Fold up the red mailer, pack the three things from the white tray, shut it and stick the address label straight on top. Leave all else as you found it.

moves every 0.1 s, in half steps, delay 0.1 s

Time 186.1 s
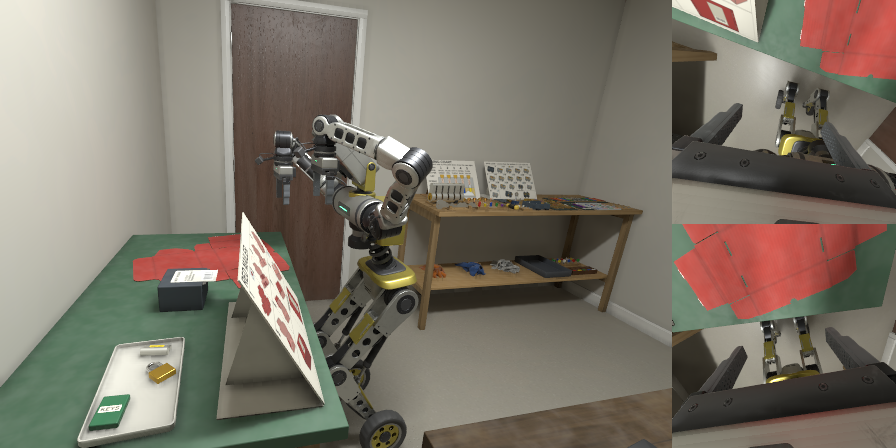C516 R457576579500600500465500594110e453533650 L495561525500600500465500594110e553529489

hold
R500496500 L500496500
R500488500e500488500 L500488500e500488500
R500476500e500474500 L500476500e500474500
R500464500e500464500 L500464500e500464500
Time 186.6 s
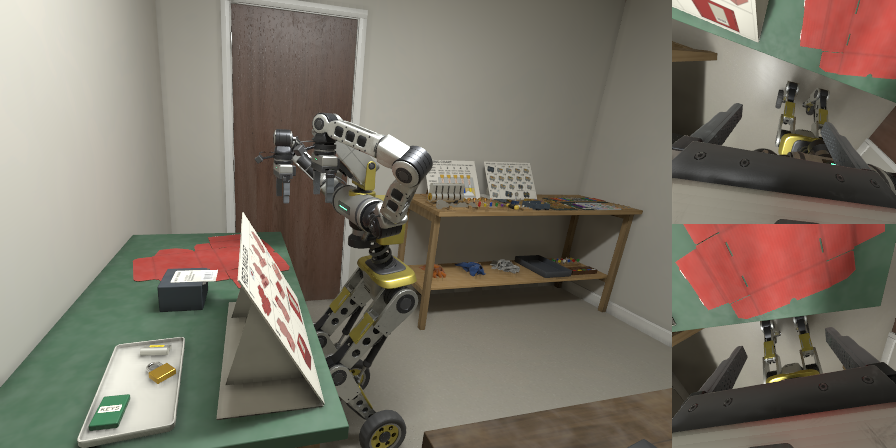C516 R457574579500600500465500594110e453532650 L495559525500600500465500594110e553528489

R500454500e500460500 L500454500e499458502
R500448500e502456499 L500450500e499456504
R500454500e502458501 L500454500e499458502
R500462500e500460500 L500460500e500460500
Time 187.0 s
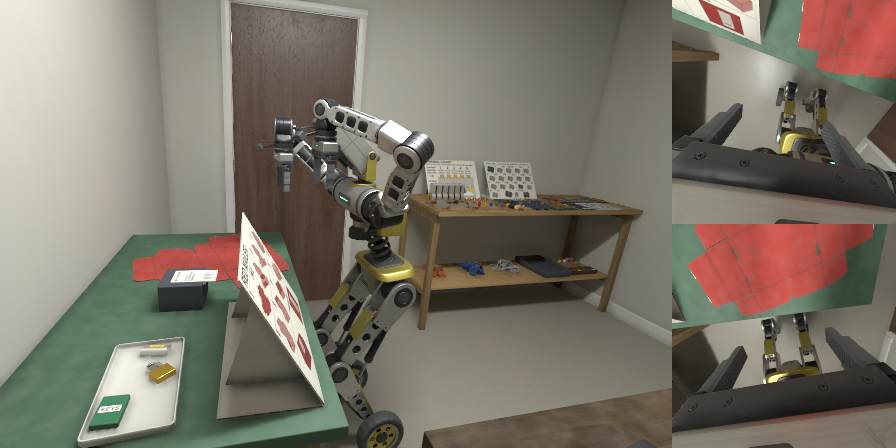C516 R457564579500600500465500594110e454524650 L495549525500600500465500594110e553519490

R500462500e500460500 L500462500e500460500
R500460500e500460500 L500462500e500460500
R500458500e500460500 L500460500e500460500
R500462500e498462499 L500462500e501460498
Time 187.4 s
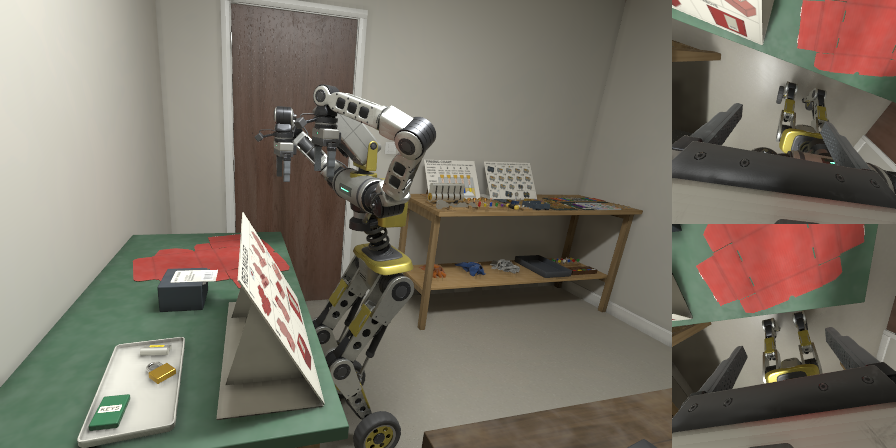C516 R457555579500600500465500594110e454515650 L495540525500600500465500594110e553510490

R500460500e500460500 L500460500e500460500
R500462500e500460500 L500462500e500462500
R500462500e500460500 L500460500e500462500
R500462500e500462500 L500460500e500460500
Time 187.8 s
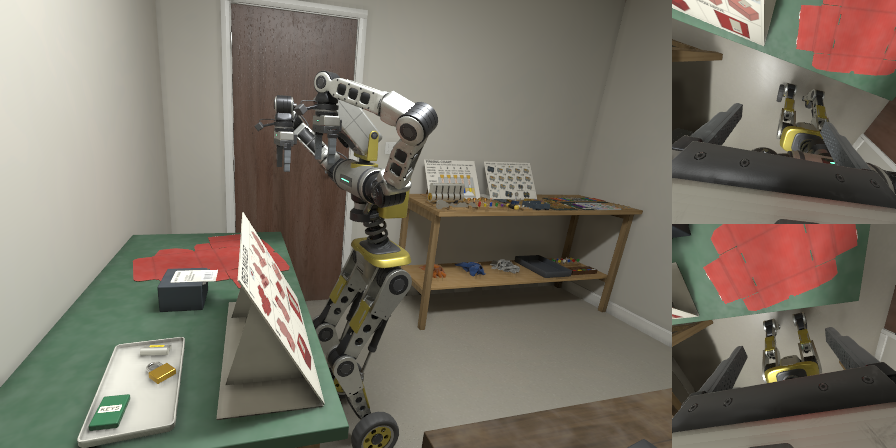C516 R457546579500600500465500594110e454506650 L495531525500600500465500594110e553501490

R500462500e500462500 L500462500e500462500
R500464500e500462500 L500466500e501462498
R500466500e498462499 L500466500e501462498
R500472500e498464501 L500472500e501464496
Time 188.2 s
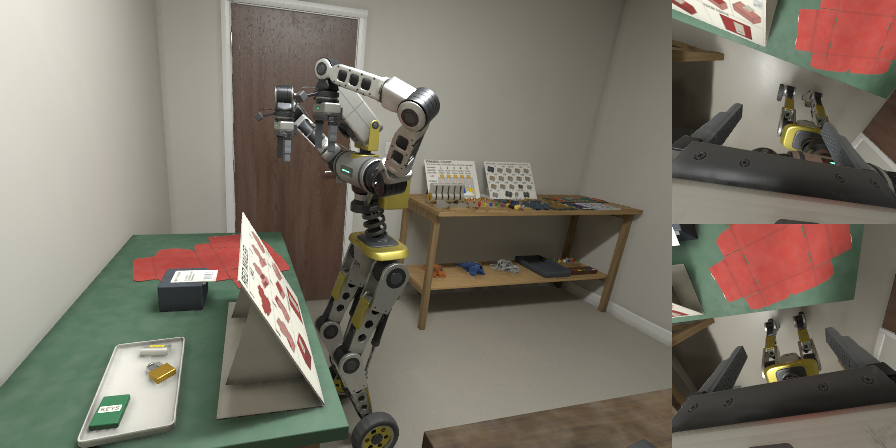C516 R457538579500600500465500594110e454497650 L495523525500600500465500594110e553492490

R500482500e498474501 L500482500e501476496
hold
hold
hold
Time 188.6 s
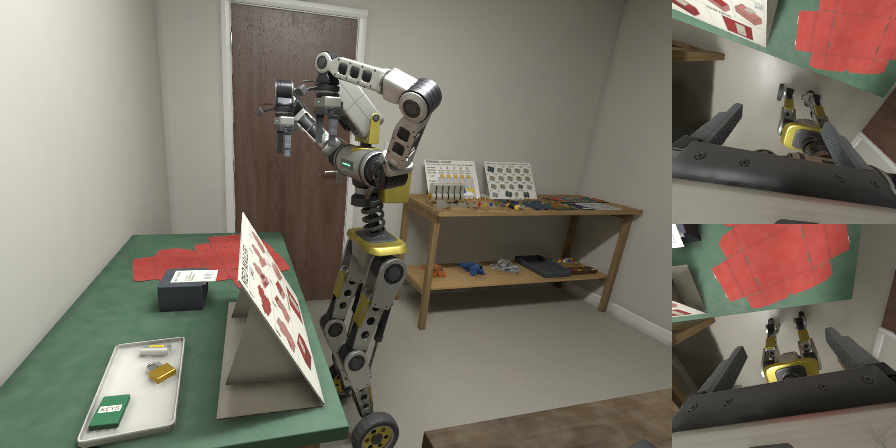C516 R457535579500600500465500594110e453492650 L495520525500600500465500594110e553487489

hold
hold
B500500501
B499500506
B498500515
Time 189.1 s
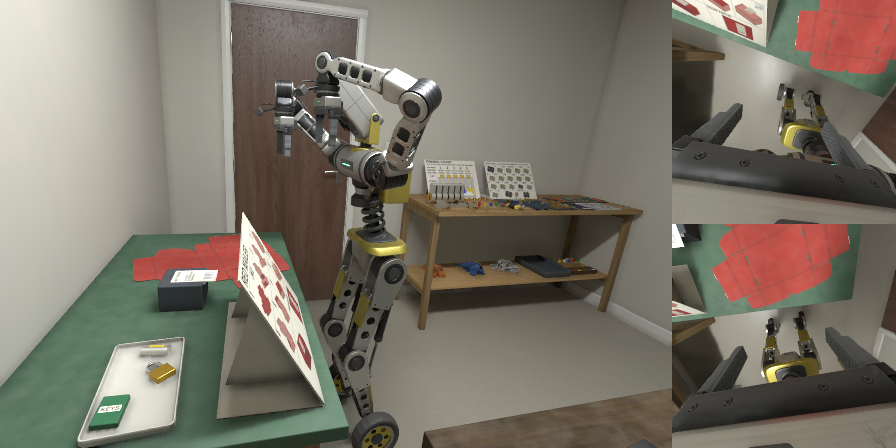C516 R457535579500600500465500594110e453492650 L495520525500600500465500594110e553487489

B497500526
B496500535
R501500498 B494500543
B493500551
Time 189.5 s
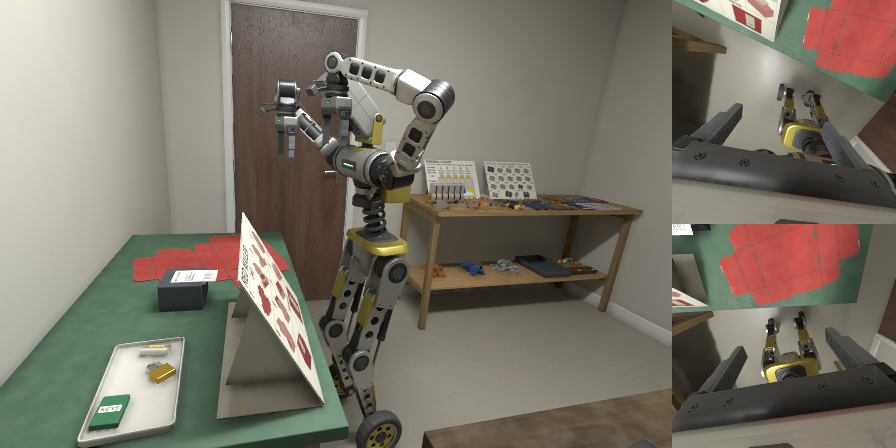C516 R460535572500600500457500590110e451492644 L503520521500600500457500590110e562487491

L503500499 B493499558
L503500499 B492499564
B491499569
B491500574
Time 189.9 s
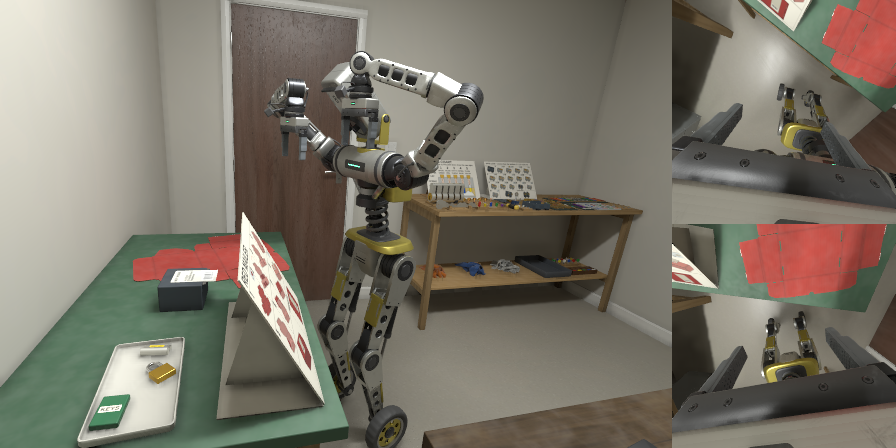C516 R469535559500600500441500581110e447492629 L521520517500600500441500581110e584487498

R503498499 B491500577
B491499578
B490499579
R499500501 B490499578
